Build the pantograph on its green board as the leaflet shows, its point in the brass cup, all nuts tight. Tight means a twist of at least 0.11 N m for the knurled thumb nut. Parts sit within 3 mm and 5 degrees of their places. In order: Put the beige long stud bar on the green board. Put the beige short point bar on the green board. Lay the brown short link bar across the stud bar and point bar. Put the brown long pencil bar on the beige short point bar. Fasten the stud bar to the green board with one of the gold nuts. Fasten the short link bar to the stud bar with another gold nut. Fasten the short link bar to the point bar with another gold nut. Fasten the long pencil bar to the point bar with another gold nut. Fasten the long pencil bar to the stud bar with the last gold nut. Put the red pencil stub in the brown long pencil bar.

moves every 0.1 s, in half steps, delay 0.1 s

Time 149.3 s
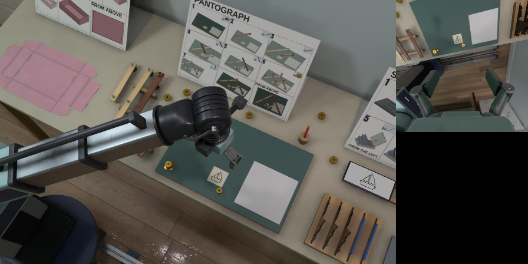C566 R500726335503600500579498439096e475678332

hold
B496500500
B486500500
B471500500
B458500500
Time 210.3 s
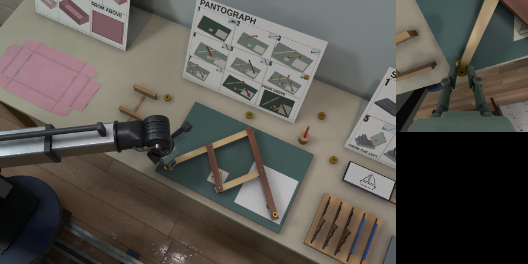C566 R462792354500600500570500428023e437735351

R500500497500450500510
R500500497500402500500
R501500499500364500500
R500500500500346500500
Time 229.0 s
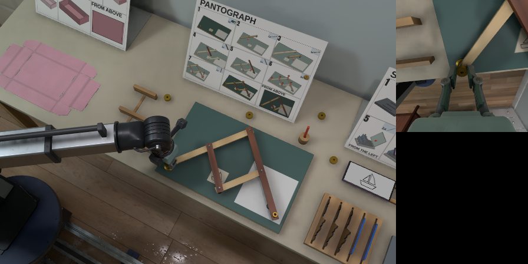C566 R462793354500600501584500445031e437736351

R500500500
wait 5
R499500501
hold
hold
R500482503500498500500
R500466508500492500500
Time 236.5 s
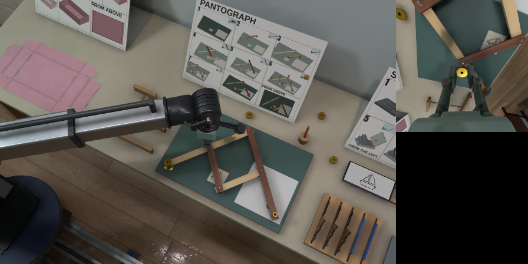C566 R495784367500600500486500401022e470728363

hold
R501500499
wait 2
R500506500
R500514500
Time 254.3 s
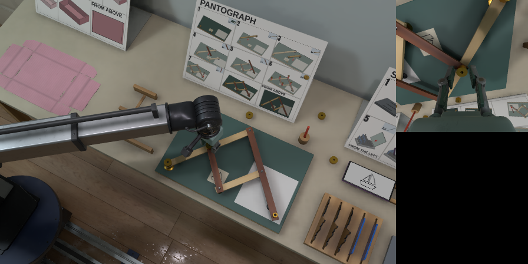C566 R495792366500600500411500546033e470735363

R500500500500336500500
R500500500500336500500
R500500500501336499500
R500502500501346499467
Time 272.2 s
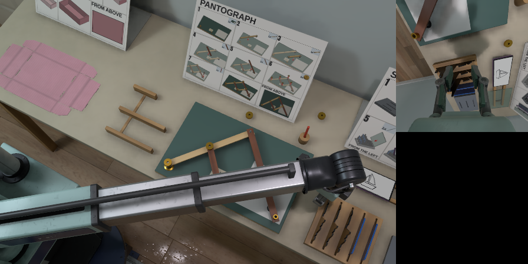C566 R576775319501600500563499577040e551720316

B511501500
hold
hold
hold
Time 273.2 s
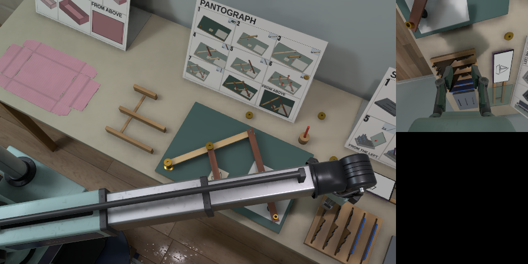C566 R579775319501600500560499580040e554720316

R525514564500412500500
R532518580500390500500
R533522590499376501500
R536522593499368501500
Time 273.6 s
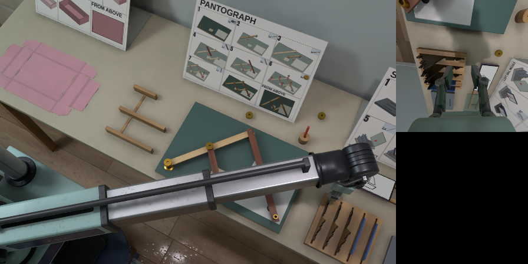C566 R583778329501600500517499599040e559723326

R536522596500366500500
R537524597500364500500
R536528596500366500500
R535544588500376500500
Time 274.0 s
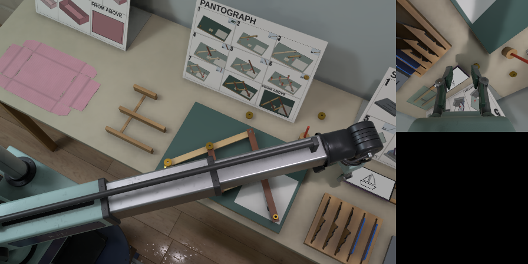C566 R589781344500600500446500584040e565726340

R531560576500392500500
R520568553500426500500
R512562530500456500500
R504540513
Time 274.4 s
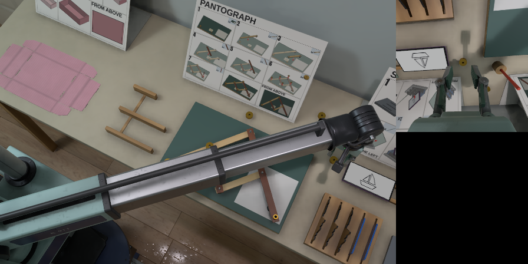C566 R593790355500600500410500544040e569735349

R501522504
hold
hold
hold
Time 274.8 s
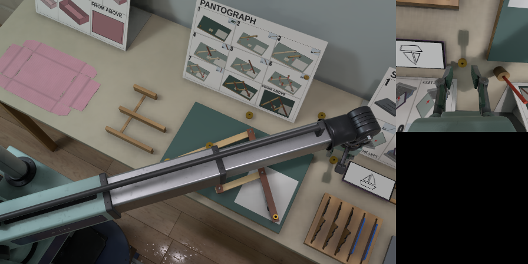C566 R593794356500600500408500538040e569737350

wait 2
R499512501
R499526501
R499540501
R499544501
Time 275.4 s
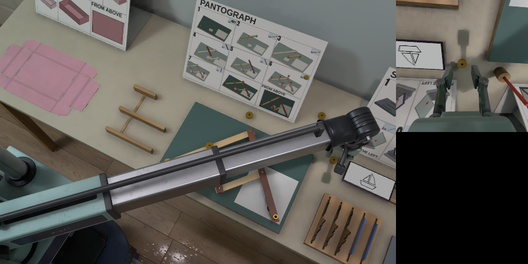C566 R593797356500600500408500538040e569740350

R500544500
R500540500
R500528500
hold
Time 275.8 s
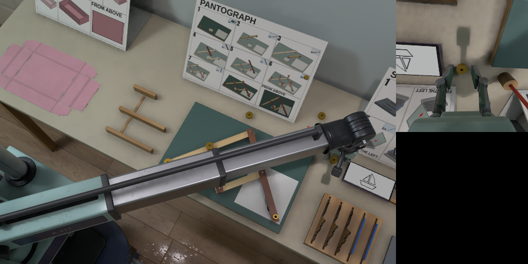C566 R593803356500600500408500538040e569746350

hold
hold
R500500500500500500460
hold
hold
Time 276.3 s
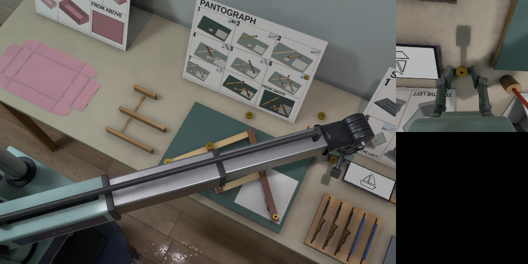C566 R593805356500600500408500538040e569746350

hold
hold
hold
hold
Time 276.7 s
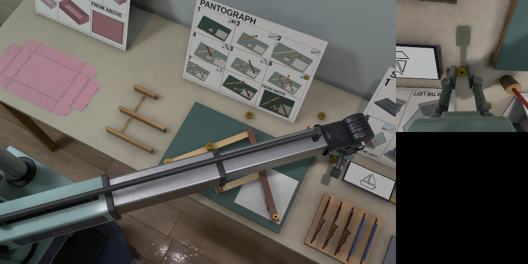C566 R593805356500600500408500538023e569746350

hold
R500480500
R499458499
R489426497501494499500
R473404492500484500500
R442402486500464500500
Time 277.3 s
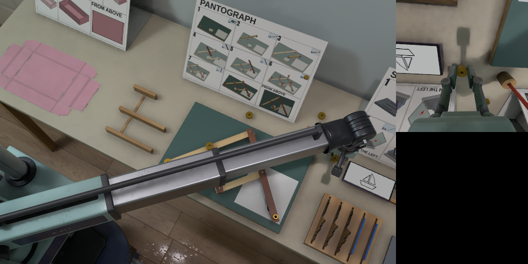C566 R592797356500600500407500537023e568738349

R409412477500444500500
R378442468500424500500
R358466461500412500500
R347488458500404500500
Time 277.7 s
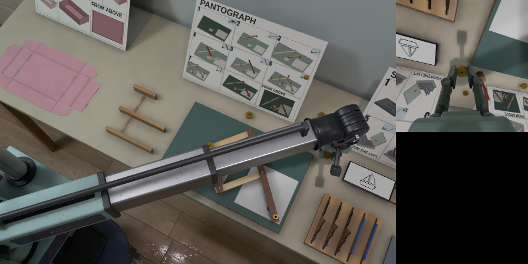C566 R578784352500600500400500507023e551728345

R341496458500400500500
R340498460499398501500
R338500458499398501500
R340500457499398501500
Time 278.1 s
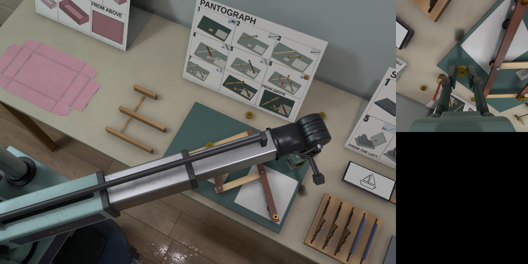C566 R556783346501600500408501460023e532728339

R340500457500400500500
R340500457500400500500
R341500458500400500500
R348500460499404501500
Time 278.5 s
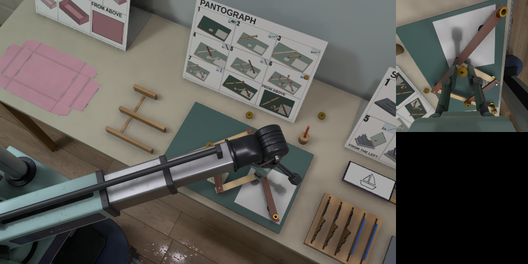C566 R527784339501600500449501414023e500728331

R362500463499412501500
R390502469500430503500
R421506478500448503500
R454506486
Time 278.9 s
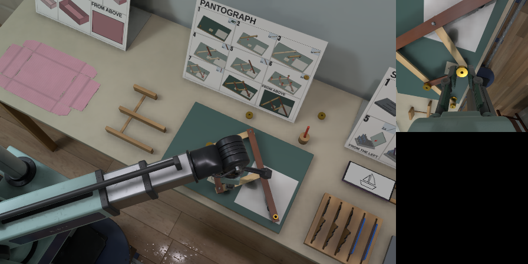C566 R506784333500600500492500400023e481728326

R478504494500484500500
R492500497500494500500
R497500500
hold
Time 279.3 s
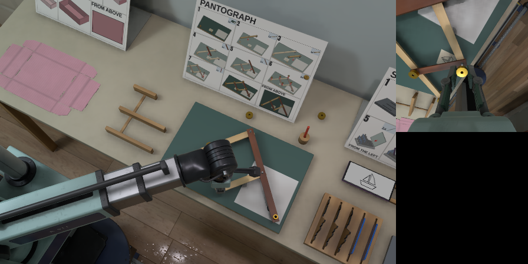C566 R502784332500600500502500400023e478729325

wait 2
R500506500
R500514500
R500520500
R500520500
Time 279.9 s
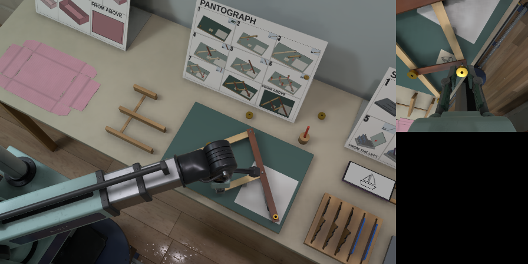C566 R502786332500600500502500400023e478730325

R500520500
R500518500
R500518500
R500516500
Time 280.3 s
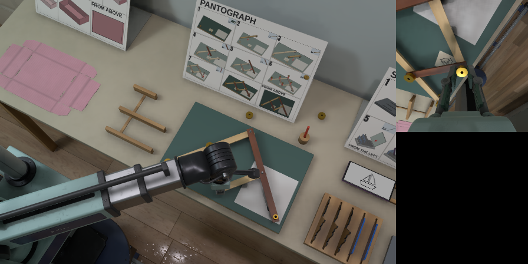C566 R502789332500600500502500400023e478733325

R500512500
R500510500
hold
hold
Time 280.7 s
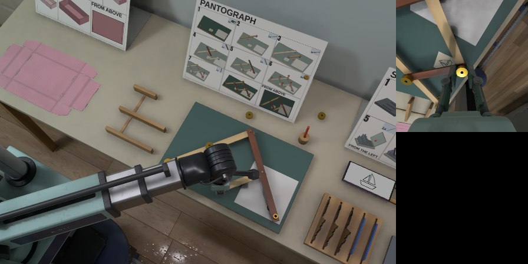C566 R502791332500600500502500400023e478734325

hold
R500502500500546500500
R499502501499594499500
R499502501499634499500
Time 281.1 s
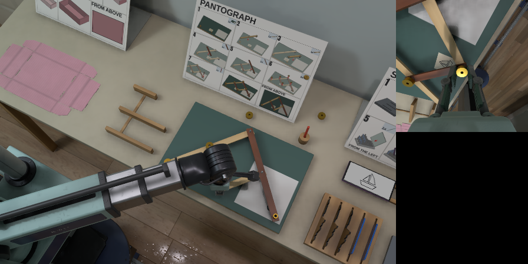C566 R502791332500600500483500401023e478734325

R499500501500652500500
R499500501500658500500
R500500500501662501500
R500500500501662501500
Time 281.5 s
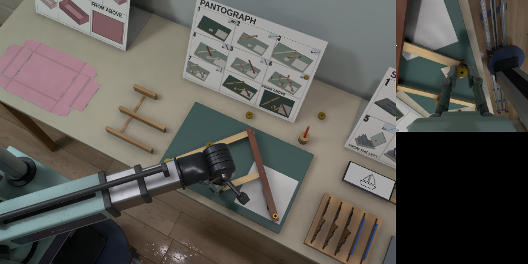C566 R502791332501600500415501447023e477734325

R500500500501664501500
R500500500499664501500
R500500500499664501500
R500500500499662501500
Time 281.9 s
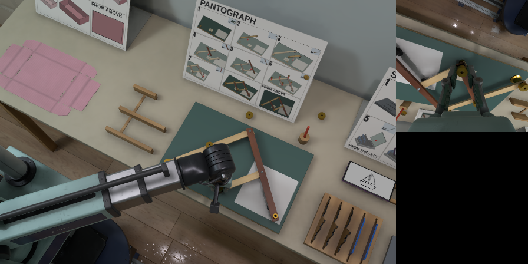C566 R502791332500600500403500523023e478734325

R500500500500662500500
R500500500500664500500
R500500500500664500500
R500500500500664500500
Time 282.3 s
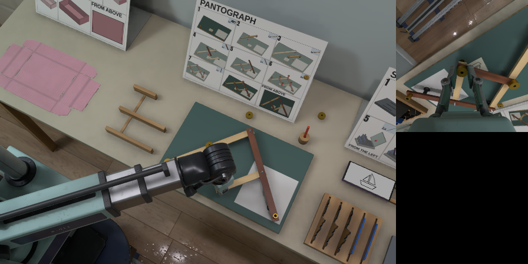C566 R502791332500600500467500594023e478734325

R500500500500664500500
R500500500501664499500
R500500500501664499500
R500500500501664499500
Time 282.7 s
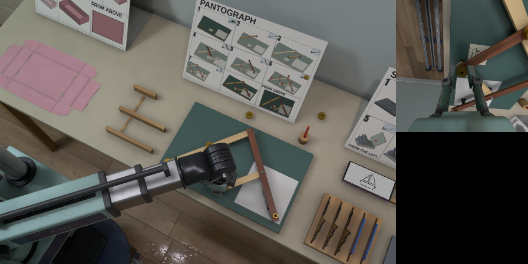C566 R502791332500600500553500585023e478734325

R500500500500664500500
R500500500500664500500
R500500500500664500500
R500500500500662500500
